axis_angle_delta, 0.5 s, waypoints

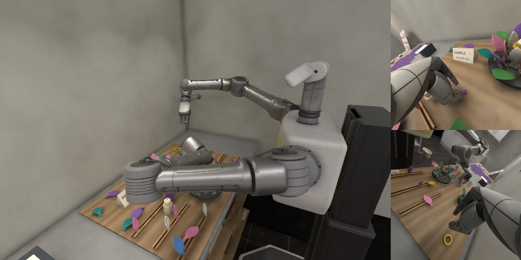R 695 -260 202, 0 0 -100, -33 94 0, 10, tips 15 32 134, 16 68 135, 7 48 80, -11 44 71. L 573 148 61, 15 -5 -99, -56 -82 -5, 10, tips 16 -32 134, 17 -69 135, 7 -47 80, -11 -44 72. Base. Camera 100 726 641, 44 -81 -38, -88 -47 -3

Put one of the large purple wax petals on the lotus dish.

right position: 0.0 0.0 0.0; thumb: 0.0 0.0 0.0; index: 0.0 0.0 0.0; middle: 0.0 0.0 0.0; ring: 0.0 0.0 0.0
left position: 0.1 0.1 -3.7; rotation: -0.21 -0.97 0.16 0.1; gripper: 1.0; thumb: 0.0 0.1 0.0; index: 0.0 -0.1 0.0; middle: 0.0 0.1 0.0; ring: 0.0 0.1 0.0
base: 0.0 0.0 0.0
